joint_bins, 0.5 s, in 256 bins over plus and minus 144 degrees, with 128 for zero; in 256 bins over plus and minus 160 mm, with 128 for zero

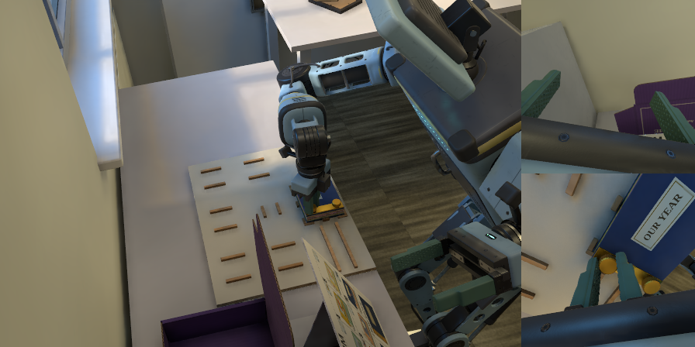R joints 98 30 -77 119 -105 101 131, 410 -97 840, 0 -1 -100, -72 -69 1, 20. L joints 49 63 42 136 -120 82 1, 430 464 1247, 99 7 -8, 3 -90 -44, 110. Torso joints 375. Base. Camera 693 872 1855, -12 -74 -66, -97 23 -8

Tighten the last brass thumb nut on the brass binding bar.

128 128 128 128 128 128 139 82 128 128 128 128 128 128 128 255 128 128 128 128
